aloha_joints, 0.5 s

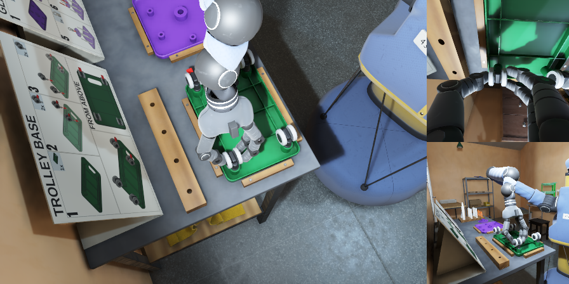R joints 137 46 -123 122 -58 26 8, 667 -173 73, 11 27 -96, -94 33 -2, 30, tips 0 -27 175, 15 25 178, -15 26 178. Torso joints 359. Base. Camera 866 29 917, -21 -28 -94, -74 67 -4
[2.396, 0.799, -2.141, 2.123, -1.009, 0.456, 0.137, 0.19, 0.000, -0.027, 0.175, 0.015, 0.025, 0.178, -0.015, 0.026, 0.178, 0.359, 0.000, 0.000, 0.000]

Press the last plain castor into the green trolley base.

[2.389, 0.800, -2.142, 2.125, -1.006, 0.448, 0.137, 0.22, 0.000, -0.029, 0.175, 0.015, 0.027, 0.178, -0.015, 0.028, 0.178, 0.360, 0.000, 0.000, 0.000]
